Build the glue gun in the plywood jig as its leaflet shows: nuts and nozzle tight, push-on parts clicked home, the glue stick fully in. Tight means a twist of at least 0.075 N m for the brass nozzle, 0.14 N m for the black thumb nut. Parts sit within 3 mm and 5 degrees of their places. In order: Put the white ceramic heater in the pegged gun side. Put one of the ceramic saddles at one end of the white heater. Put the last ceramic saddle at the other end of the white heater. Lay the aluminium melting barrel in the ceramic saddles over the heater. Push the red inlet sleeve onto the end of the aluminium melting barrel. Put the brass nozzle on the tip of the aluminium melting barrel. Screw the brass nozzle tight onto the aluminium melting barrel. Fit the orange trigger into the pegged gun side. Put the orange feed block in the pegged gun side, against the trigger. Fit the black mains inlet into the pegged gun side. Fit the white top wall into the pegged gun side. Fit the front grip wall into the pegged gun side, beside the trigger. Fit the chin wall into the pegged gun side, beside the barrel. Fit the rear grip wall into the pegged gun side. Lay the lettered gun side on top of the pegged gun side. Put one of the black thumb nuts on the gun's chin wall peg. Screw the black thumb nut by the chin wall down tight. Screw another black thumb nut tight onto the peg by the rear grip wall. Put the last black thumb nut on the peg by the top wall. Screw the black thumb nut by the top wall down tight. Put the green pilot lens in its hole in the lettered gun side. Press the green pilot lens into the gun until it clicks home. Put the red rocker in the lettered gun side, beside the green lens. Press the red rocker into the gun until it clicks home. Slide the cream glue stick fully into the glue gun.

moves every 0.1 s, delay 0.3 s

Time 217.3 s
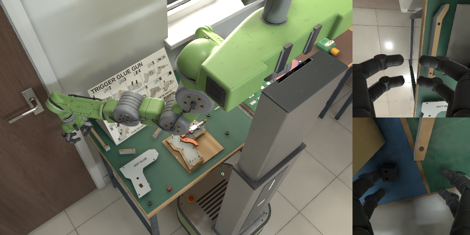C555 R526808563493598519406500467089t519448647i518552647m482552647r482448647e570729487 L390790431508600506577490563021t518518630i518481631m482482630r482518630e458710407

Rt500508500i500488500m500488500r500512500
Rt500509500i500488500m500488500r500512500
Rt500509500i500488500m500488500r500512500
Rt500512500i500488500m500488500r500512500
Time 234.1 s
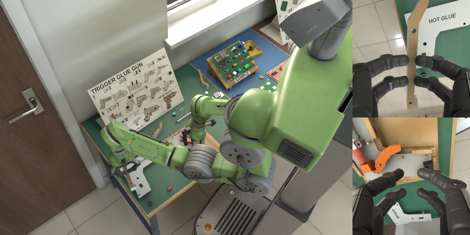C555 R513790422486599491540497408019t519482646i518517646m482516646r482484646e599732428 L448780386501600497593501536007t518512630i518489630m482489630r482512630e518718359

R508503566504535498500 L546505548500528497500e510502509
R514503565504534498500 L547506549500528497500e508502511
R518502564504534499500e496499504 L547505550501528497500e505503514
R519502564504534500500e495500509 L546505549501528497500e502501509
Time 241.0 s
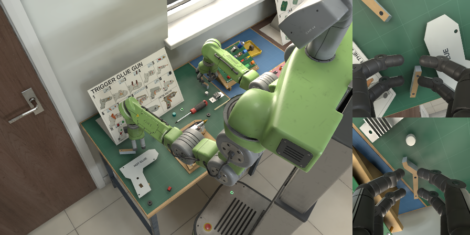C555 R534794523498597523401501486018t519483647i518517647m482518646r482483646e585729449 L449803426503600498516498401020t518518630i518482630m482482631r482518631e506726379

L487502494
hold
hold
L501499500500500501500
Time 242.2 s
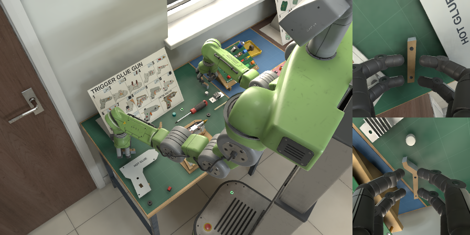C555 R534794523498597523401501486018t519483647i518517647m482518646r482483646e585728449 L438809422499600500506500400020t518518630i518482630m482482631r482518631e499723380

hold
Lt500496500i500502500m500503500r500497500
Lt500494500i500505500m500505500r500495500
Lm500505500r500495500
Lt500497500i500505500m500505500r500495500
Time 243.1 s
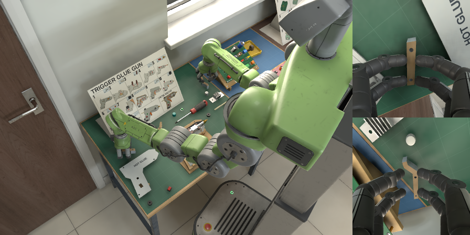C555 R534794523498597523401501486018t519483647i518517647m482518646r482483646e585728449 L438810422499600500506500400009t518512630i518487631m482487631r482513631e499724380

Lt500493496i500511493m500511492r500488492
Lt500495497i500509495m500510494r500489494
Lt500495497r500489494
hold
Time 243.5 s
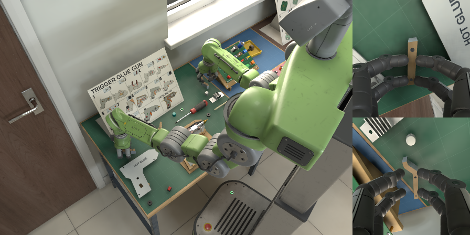C555 R534794523498597523401501486018t519483647i518517647m482518646r482483646e585728449 L438810422499600500506500400007t518512630i518489629m482489630r482512631e499724380

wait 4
L502486499
L505473499500501500500
L516466499500508500500
L530468499500515500500
L546474498500520499500
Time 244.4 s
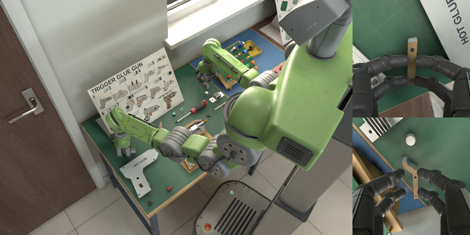C555 R534794523498597523401501486018t519483647i518517647m482518646r482483646e585728449 L438806422499600500506500400007t518512629i518489629m482489630r482512630e500724379

L557482498499523499500
L564488497499525499500
L566490497499526499500
L566491498499526498500
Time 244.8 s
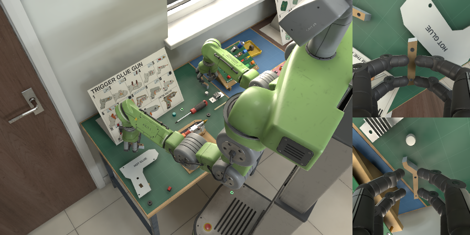C555 R534794523498597523401501486018t519483647i518517647m482518646r482483646e585728449 L452795422499600501484501401007t518512629i518489630m482489630r482512630e511726374

L566492498499526498500
L566492498499525498500e530503475
L566492497500525499500e526502474
L564494497500525499500e520500475
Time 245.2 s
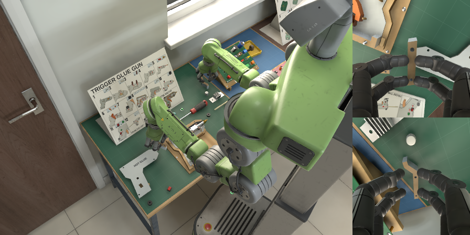C555 R534794523498597523401501486018t519483647i518517647m482518646r482483646e584728449 L482790421499600500446499416007t518512629i518489630m482489630r482512630e532729361

L560499497499524498500e514500478
L549511498499521498500
L535522498500517498500
L519527499500511499500
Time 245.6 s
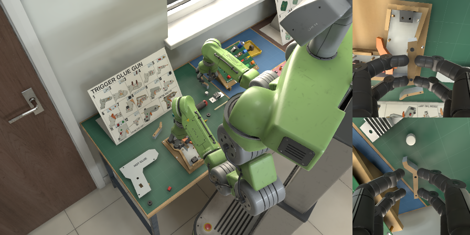C555 R534794523498597523401501486018t519483647i518517647m482518646r482483646e584727449 L509787421499600500420499440007t518512629i518489630m482489630r482512630e542729351

L508525499
L502515499
hold
hold
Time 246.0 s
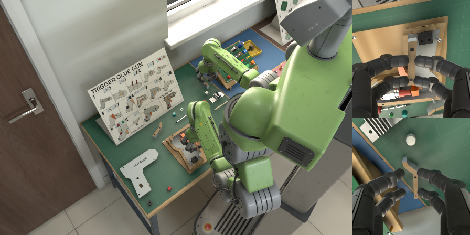C555 R534794523498597523401501486018t519483647i518517647m482518646r482483646e584728449 L518797421499600500411499454007t518512629i518489630m482489630r482512630e543732348

hold
L501500500500500499500
hold
L501500500499499499500
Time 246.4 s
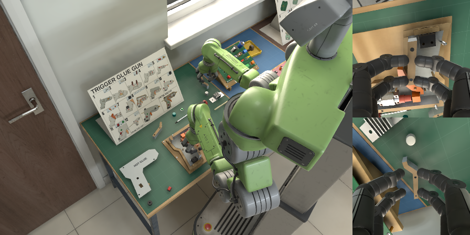C555 R534794523498597523401501486018t519483647i518517647m482518646r482483646e584728449 L518799420500600500411500454007t518512629i518489630m482489630r482512630e543733347

L501502500
L500503500499500499500
L500504499
L500503499
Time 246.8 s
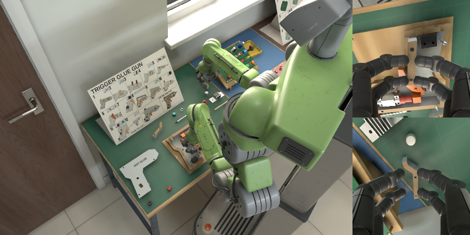C555 R534794523498597523401501486018t519483647i518517647m482518646r482483646e584728449 L518799421501600499412500453007t518512629i518489630m482489630r482512630e542733348

L500503499
L499504499
L499505499
L500506499
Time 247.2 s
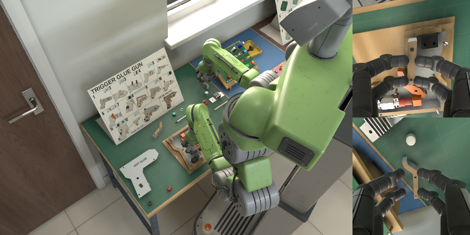C555 R534794523498597523401501486018t519483647i518517647m482518646r482483646e584728449 L518801421502600498411501454007t518512629i518489630m482489630r482512630e542733349

L501505499
L502504499
L502503499
hold
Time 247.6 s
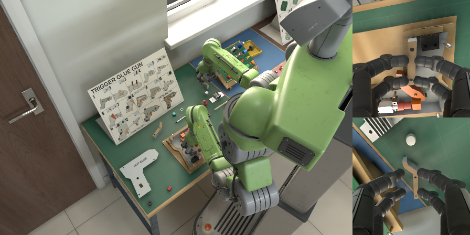C555 R534794523498597523401501486018t519483647i518517647m482518646r482483646e584728449 L518803421502600498411501454007t518512629i518489630m482489630r482512630e542734349

hold
L501500499t500498499i500505498m500505497r500494497
Lt500500501i500501500m500501500r500499500
Lt500501500i500499500m500499500r500501500
Lt500502500i500498500m500498500r500502500
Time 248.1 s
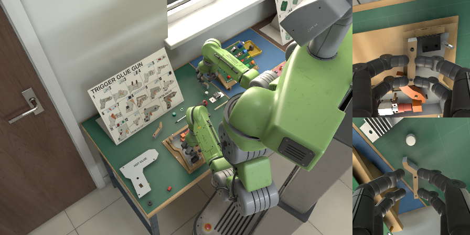C555 R534794523498597523401501486018t519483647i518517647m482518646r482483646e584728449 L518804421502600498411501454007t518512629i518489630m482489630r482512630e542734349

Lt500502500i500497500m500498500r500502500
L500498499t500502500
L500487500t500501500r500501500
L498476501500498500500t500502500i500498500m500497500r500503500
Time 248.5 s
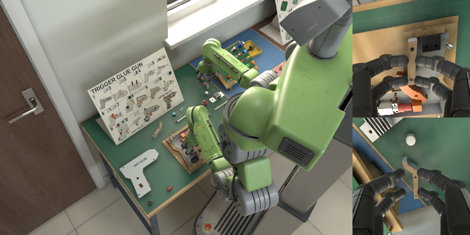C555 R534794523498597523401501486018t519483647i518517647m482518646r482483646e584728449 L518804421502600498411501454009t518513629i518488630m482488630r482513631e542734349

L492472504500487501500t500503501i500496500m500496500r500504500
L485475508500474501500t500503501m500496500
L475481514500463501500
L468488519500457501500i500499501
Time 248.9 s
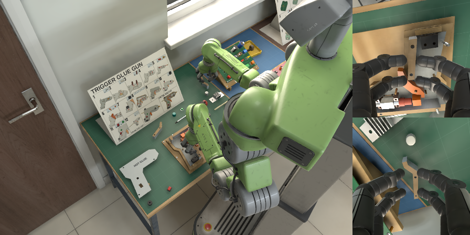C555 R534794523498597523401501486018t519483647i518517647m482518646r482483646e584728449 L517797421502600499413501451014t518515629i518485630m482485631r482516631e542732350

L463494522500455501500
L462497522500454501500
L462499522500453501500
L462500522500452501500
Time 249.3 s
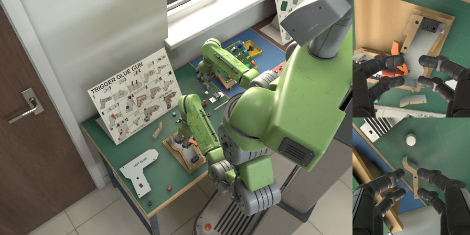C555 R534794523498597523401501486018t519483647i518517647m482518646r482483646e584728449 L506791428501600499451500413020t518518630i518482630m482482631r482518631e537728360

L462501522500453502500
L462502521501454502500
L465507520501455502500
L469512518501457501500
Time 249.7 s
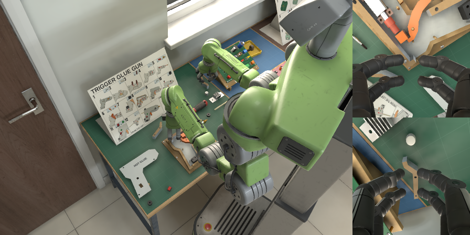C555 R534794523498597523401501486018t519483647i518517647m482518646r482483646e584728449 L490791437501600499517498401020t518518630i518482631m482482631r482518631e527724373

Re499499501 L477518513501463501500e483500519
L485522508501470502500
L493525503501482502500
L498522501
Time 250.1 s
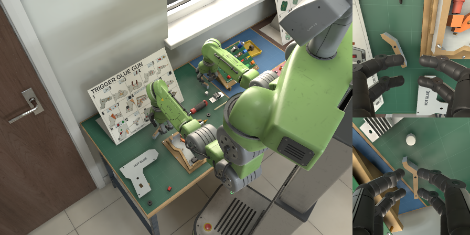C555 R534794523498597523401501486018t519483647i518517647m482518646r482483646e585727449 L476795446501600499572499431020t518518630i518482631m482482631r482518631e518721384

L501515499
hold
L501500499501500500500
hold
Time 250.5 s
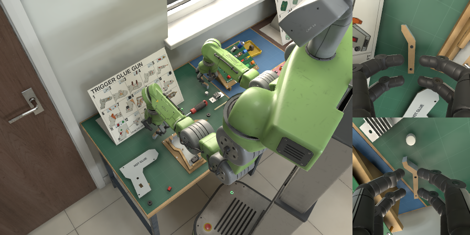C555 R534794523498597523401501486018t519483647i518517647m482518646r482483646e585727449 L473803447500600499586500449020t518518630i518482631m482482631r482518631e516723386

hold
L501505499
L500511499
L500512499
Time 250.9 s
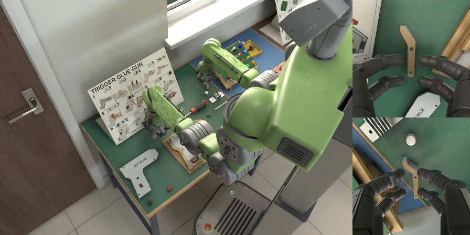C555 R534794523498597523401501486018t519483647i518517647m482518646r482483646e585727449 L473805447500600500586500449020t518518630i518482631m482482631r482518631e516723386

L500509499
L501506499
L501503499
hold
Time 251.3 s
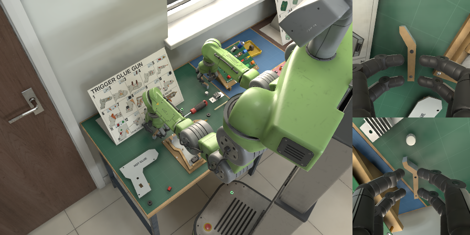C555 R534794523498597523401501486018t519483647i518517647m482518646r482483646e585727449 L473809447500600500586500449020t518518630i518482631m482482631r482518631e516724387

hold
Lt500497500i500503500m500503500r500497500
Lt500495500i500505500m500505500r500495500
Lt500495500i500505500m500505500r500495500
Li500505500m500505500r500495500
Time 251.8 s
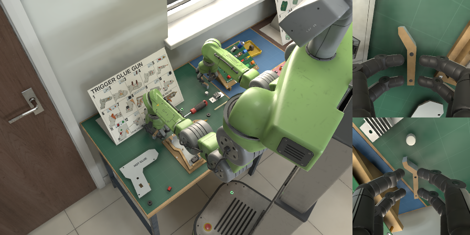C555 R534794523498597523401501486018t519483647i518517647m482518646r482483646e585727449 L473810447500600500586500448020t518518630i518482631m482482631r482518631e516724387

Lt500497500i500505500m500505500r500495500
Lt500502500i500501500m500501500r500499500
Lt500499498i500505497m500504497r500496497
Lt500496496i500509494m500508494r500491494
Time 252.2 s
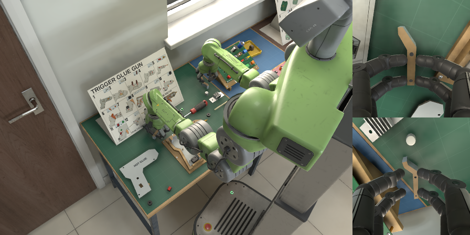C555 R534794523498597523401501486018t519483647i518517647m482518646r482483646e585727449 L473810447500600500586500448009t518513631i518487631m482487631r482513631e516724387

Lt500493496i500511493m500511493r500489493
Li500509495m500510495
hold
hold
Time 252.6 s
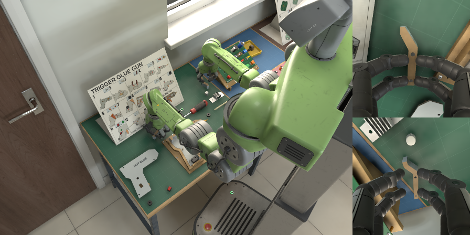C555 R534794523498597523401501486018t519483647i518517647m482518646r482483646e585727449 L473810447500600500586500449007t518513630i518489630m482489630r482512630e516724387

Lt500495497
hold
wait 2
L500487499
L501474499500501500500
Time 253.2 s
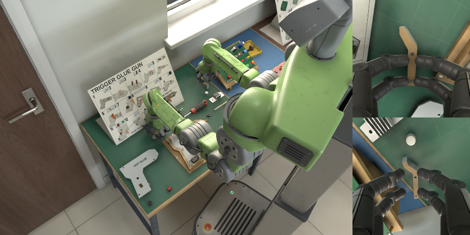C555 R534794523498597523401501486018t519483647i518517647m482518646r482483646e585727449 L473810447500600500586500448007t518512629i518489630m482489630r482512630e516724387

L505463499500502500500
L513459498500504500500
L528462497500508500500
L544469496499511500500
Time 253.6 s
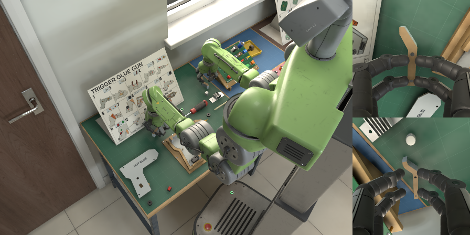C555 R534794523498597523401501486018t519483647i518517647m482518646r482483646e585727449 L473803447500600500585500448007t518512629i518489630m482489630r482512630e516723386

L556481495499512499500
L560491495499512499500
L560498495499512499500
L557500496499511499500
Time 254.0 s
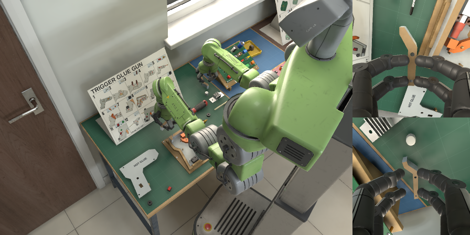C555 R534794523498597523401501486018t519483647i518517647m482518646r482483646e585727449 L489788446499600501577501436007t518512629i518489630m482489630r482512630e527721378

L550504496499510499500
L541509496499508499500
L527515497499506499500
L514518498
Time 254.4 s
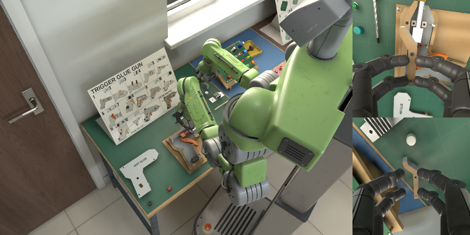C555 R534794523498597523401501486018t519483647i518517647m482518646r482483646e584727449 L510788445499600500567501426007t518512629i518489630m482489630r482512630e534721372

L505513499
hold
Le500505498
hold
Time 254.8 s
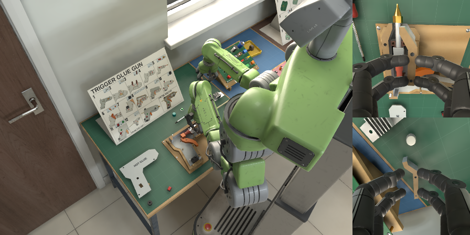C555 R534794523498597523401501486018t519483647i518517647m482518646r482483646e584727449 L520794444499600499562499421007t518512629i518489630m482489630r482512630e537723370

hold
L501499499
L501500499501500500500
L501501499
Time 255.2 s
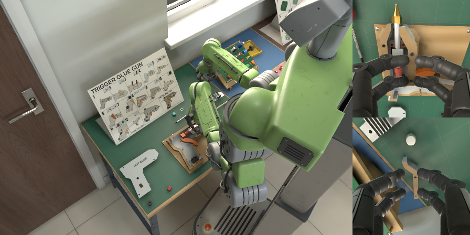C555 R534794523498597523401501486018t519483647i518517647m482518646r482483646e584727449 L520795444500600499562499421007t518512629i518489630m482489630r482512630e537724370

L501503499501500500500
L500504499
L500505499
L500505499
L501506499
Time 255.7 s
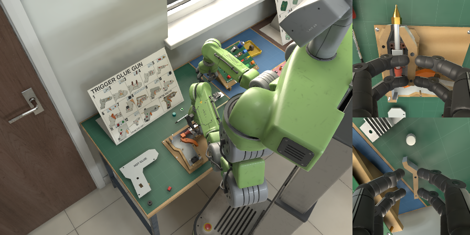C555 R534794523498597523401501486018t519483647i518517647m482518646r482483646e584727449 L520796444500600500562500421007t518512629i518489630m482489630r482512630e538725369

L500505499
L500505499
L500506499
L501506499
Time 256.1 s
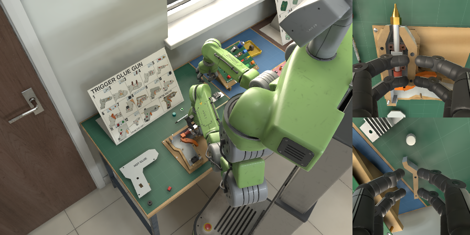C555 R534794523498597523401501486018t519483647i518517647m482518646r482483646e584727449 L520798444500600500562500421007t518512629i518489630m482489630r482512630e537725370

L500505499
L500504500
L499504500
L499505500
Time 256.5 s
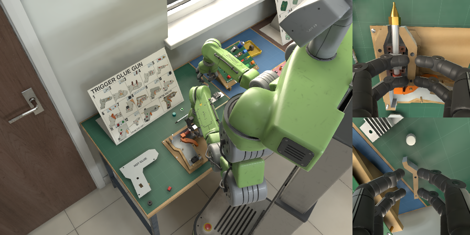C555 R534794523498597523401501486018t519483647i518517647m482518646r482483646e584727449 L520801444500600500562500421007t518512629i518489630m482489630r482512630e537726370

L500505499
L501505499
L501505499
hold
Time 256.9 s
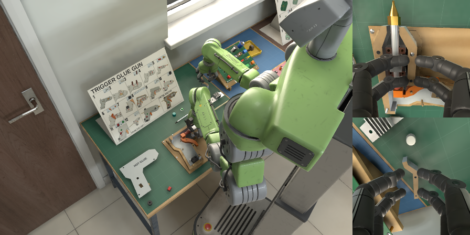C555 R534794523498597523401501486018t519483647i518517647m482518646r482483646e584727449 L520802445500600500562500421007t518512629i518489630m482489630r482512630e537727370

hold
hold
R498507500 L501502498t500496499i500507496m500507496r500491496
R496513501 L501501498t500499500i500503499m500503499r500497499
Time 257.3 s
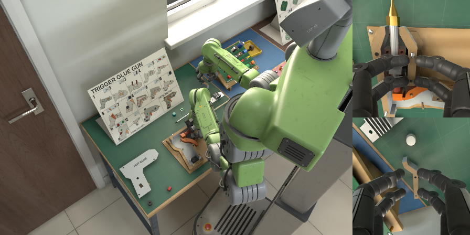C555 R534794523498597523401501486018t519483647i518517647m482518646r482483646e584727449 L520804445500600501562501421007t518512629i518489630m482489630r482512630e537727370

R495516501501499500500 Lt500501500i500499500m500499500r500501500
R495513500 Lt500501499
R497507499 Lt500502499i500497500m500498499r500502499
L501499498m500499500r500501500
